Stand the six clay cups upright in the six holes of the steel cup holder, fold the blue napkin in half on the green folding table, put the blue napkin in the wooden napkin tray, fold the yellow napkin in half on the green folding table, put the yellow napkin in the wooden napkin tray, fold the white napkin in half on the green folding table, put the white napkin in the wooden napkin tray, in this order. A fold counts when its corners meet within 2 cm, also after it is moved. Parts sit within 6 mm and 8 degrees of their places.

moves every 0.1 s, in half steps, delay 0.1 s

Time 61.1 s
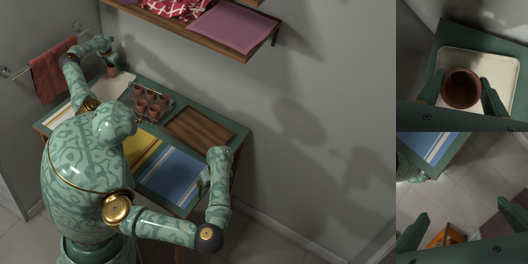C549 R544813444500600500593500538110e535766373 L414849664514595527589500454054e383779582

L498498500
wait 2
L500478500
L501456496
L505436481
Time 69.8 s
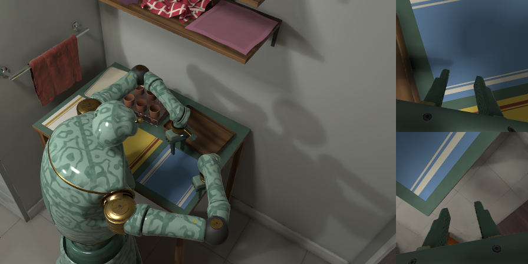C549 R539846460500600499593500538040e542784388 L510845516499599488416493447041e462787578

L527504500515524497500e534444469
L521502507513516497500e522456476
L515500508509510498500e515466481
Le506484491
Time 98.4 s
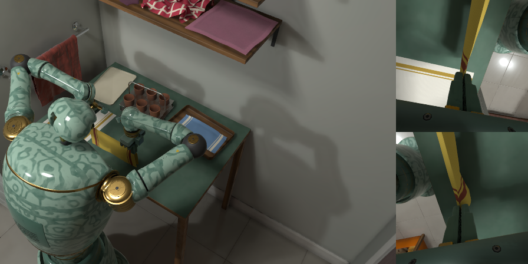C549 R462832502500600500553500585002e523771465 L410831535500600501447500415002e342766559

R519526531 L518526527
R529534544 L525534541
R531534551e503542507 L529534550
R531536551 L531536551
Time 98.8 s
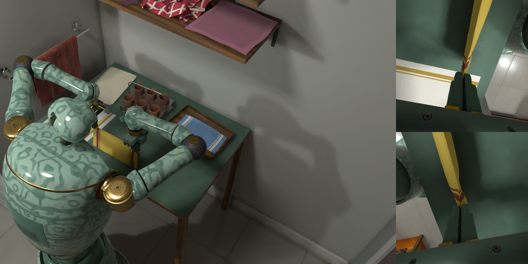C549 R466838509500600500553500585002e524777467 L414837542499600500448500415002e346771560

R529540550 L531540551
R528546548502502500500 L530546548
R527550543 L527550543
R527552541 L525552541
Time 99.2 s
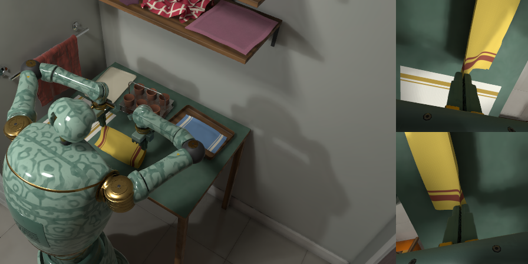C549 R472846519500600500553500585002e523784468 L420845551499600500447500415002e350776562

R525552541 L525552541
R525550541 L523552540
R523546540 L524548538
R520536536 L521536534
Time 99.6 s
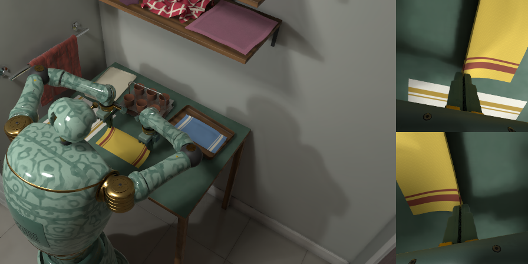C549 R478857528500600500553500585002e521793471 L425856560499600500447500415002e355784563

R516526526502500500524 L516524526502500499524
R507512514500498500500 L509510514
R501498504500498498522 L503498503500498500534
R498478500 L500480498500500500500
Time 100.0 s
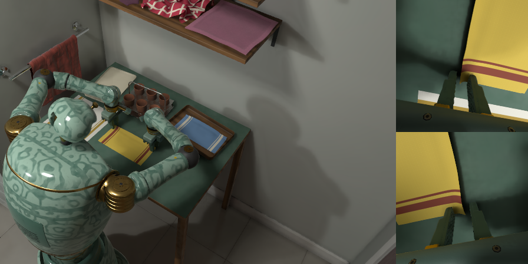C549 R481863533500600499553501585026e518797473 L429862566500600501447500415026e359788563

R498466500502502500506 L502466499500502500507
R496460501 L505460497e498470500
R493464503 L505466495
R493478503 L505478497
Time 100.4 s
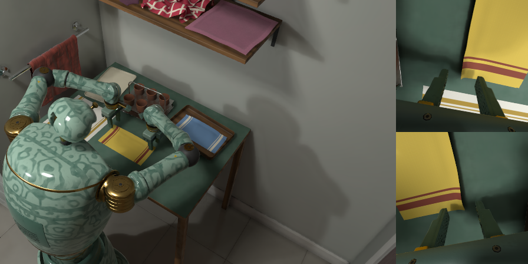C549 R481857534500600500553500585044e519794473 L430856566500600501447500415044e359785563

hold
L500498498
hold
hold
hold
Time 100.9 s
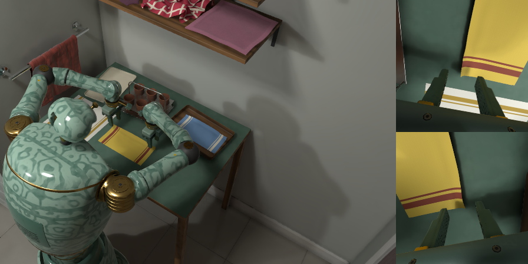C549 R480855534500600500553500585044e518792473 L430854565499600501447500415044e360783563

R500510498 L498510500
R500520498 L498522500
R500528498 L498530500500500498500
R498528500498498500500 L500530500
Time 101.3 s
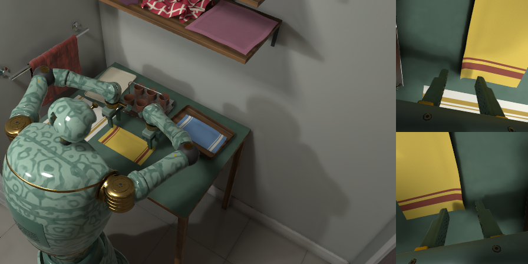C549 R480858534500600500553500585044e518793473 L430857565500600500447500415044e360784563

R498528500 L499528498
R500524498500500500484 L499522498500500500484
R500514498 L498514500
R499504498500498500485 L500504500500498500485
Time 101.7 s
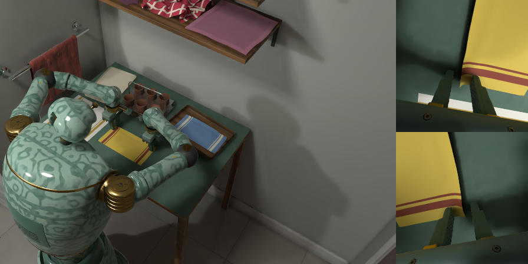C549 R480863534500600499553500585028e517797473 L430863565500600500447500415028e360788563

R498498500
R500498500500500500493 L500498498502502500493
R500498500502502500487 L500498498502502500493
R500498500502500500500 L500498500500498500495
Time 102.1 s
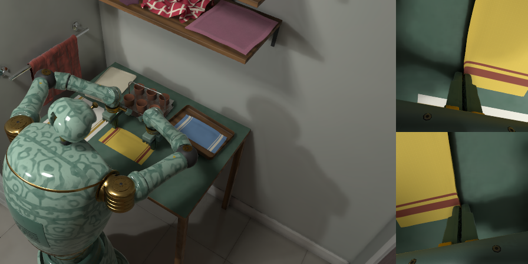C549 R480864534500600499552501585002e517798474 L430863565500600501447501415003e360788563

R498498500500498500500
hold
hold
hold
